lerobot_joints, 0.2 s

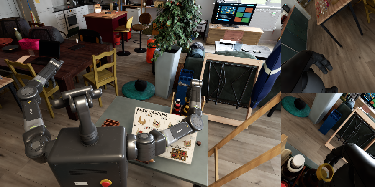R joints 71 59 -40 53 61 -72 2, 571 -603 212, -1 3 -100, 96 -30 -2, 36, tips 15 20 125, 24 71 125, 6 71 125, -10 43 56, -22 42 51. L joints 108 32 -102 43 64 -96 84, 629 447 304, 0 1 -100, -20 -98 -1, 37, tips 15 -21 125, 24 -73 125, 6 -72 125, -10 -40 66, -21 -39 59. Torso joints 315. Base. Camera -433 -181 993, 81 -4 -59, -4 -100 1
{"right_j1.pos": 70.7, "right_j2.pos": 59.1, "right_j3.pos": -39.8, "right_j4.pos": 53.1, "right_j5.pos": 61.3, "right_j6.pos": -71.9, "right_j7.pos": 2.3, "right_grip.pos": 37, "right_thumb_x.pos": 15.3, "right_thumb_y.pos": 20.3, "right_thumb_z.pos": 124.6, "right_index_x.pos": 23.5, "right_index_y.pos": 71.0, "right_index_z.pos": 125.4, "right_middle_x.pos": 6.3, "right_middle_y.pos": 71.0, "right_middle_z.pos": 125.2, "right_ring_x.pos": -10.4, "right_ring_y.pos": 43.2, "right_ring_z.pos": 56.0, "right_little_x.pos": -22.2, "right_little_y.pos": 41.7, "right_little_z.pos": 50.7, "left_j1.pos": 108.0, "left_j2.pos": 32.4, "left_j3.pos": -101.8, "left_j4.pos": 43.5, "left_j5.pos": 64.0, "left_j6.pos": -95.8, "left_j7.pos": 84.2, "left_grip.pos": 39, "left_thumb_x.pos": 15.3, "left_thumb_y.pos": -20.6, "left_thumb_z.pos": 124.6, "left_index_x.pos": 24.0, "left_index_y.pos": -72.9, "left_index_z.pos": 125.2, "left_middle_x.pos": 6.1, "left_middle_y.pos": -72.5, "left_middle_z.pos": 125.0, "left_ring_x.pos": -10.1, "left_ring_y.pos": -39.9, "left_ring_z.pos": 65.8, "left_little_x.pos": -21.1, "left_little_y.pos": -39.1, "left_little_z.pos": 59.3, "t1.pos": 314.9, "forward.pos": 0.0, "left.pos": 0.0, "turn_left.pos": 0.0}

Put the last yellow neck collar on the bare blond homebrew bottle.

{"right_j1.pos": 68.6, "right_j2.pos": 59.7, "right_j3.pos": -39.5, "right_j4.pos": 54.0, "right_j5.pos": 61.9, "right_j6.pos": -70.6, "right_j7.pos": 2.7, "right_grip.pos": 22, "right_thumb_x.pos": 16.1, "right_thumb_y.pos": 29.8, "right_thumb_z.pos": 123.3, "right_index_x.pos": 22.9, "right_index_y.pos": 66.0, "right_index_z.pos": 124.4, "right_middle_x.pos": 6.1, "right_middle_y.pos": 66.1, "right_middle_z.pos": 124.1, "right_ring_x.pos": -10.8, "right_ring_y.pos": 42.7, "right_ring_z.pos": 55.8, "right_little_x.pos": -21.8, "right_little_y.pos": 41.7, "right_little_z.pos": 50.6, "left_j1.pos": 108.0, "left_j2.pos": 32.5, "left_j3.pos": -101.8, "left_j4.pos": 43.5, "left_j5.pos": 64.0, "left_j6.pos": -95.8, "left_j7.pos": 84.3, "left_grip.pos": 39, "left_thumb_x.pos": 15.4, "left_thumb_y.pos": -20.5, "left_thumb_z.pos": 124.6, "left_index_x.pos": 24.0, "left_index_y.pos": -72.8, "left_index_z.pos": 125.2, "left_middle_x.pos": 6.1, "left_middle_y.pos": -72.5, "left_middle_z.pos": 124.9, "left_ring_x.pos": -10.2, "left_ring_y.pos": -39.9, "left_ring_z.pos": 65.2, "left_little_x.pos": -21.4, "left_little_y.pos": -39.3, "left_little_z.pos": 58.5, "t1.pos": 314.9, "forward.pos": 0.0, "left.pos": 0.0, "turn_left.pos": 0.0}
